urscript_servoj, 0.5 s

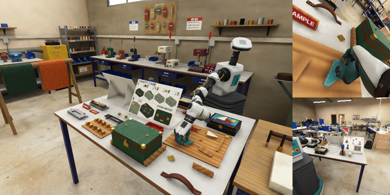R joints 32 66 53 29 -71 52, 371 -820 834, 0 0 -100, 15 -99 0, 2, tips 18 33 106, 19 58 108, 6 43 71, -10 40 63, -21 39 57. Torso joints 221. Base. Camera 979 -1395 1457, -82 44 -37, 47 88 0
servoj([0.5586, 1.1489, 0.9290, 0.5042, -1.2323, 0.9003])
rq_move(249)
set_thumb([0.018, 0.033, 0.106])
set_index([0.019, 0.058, 0.108])
set_middle([0.006, 0.043, 0.071])
set_ring([-0.010, 0.040, 0.063])
set_little([-0.021, 0.039, 0.057])
set_torso([0.221])
set_base([0.000, 0.000, 0.0000])

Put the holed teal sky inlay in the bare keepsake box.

servoj([0.5949, 1.1848, 0.9643, 0.5193, -1.2991, 0.8820])
rq_move(255)
set_thumb([0.018, 0.038, 0.104])
set_index([0.019, 0.053, 0.105])
set_middle([0.006, 0.043, 0.065])
set_ring([-0.010, 0.041, 0.058])
set_little([-0.021, 0.040, 0.053])
set_base([0.000, 0.000, 0.0004])
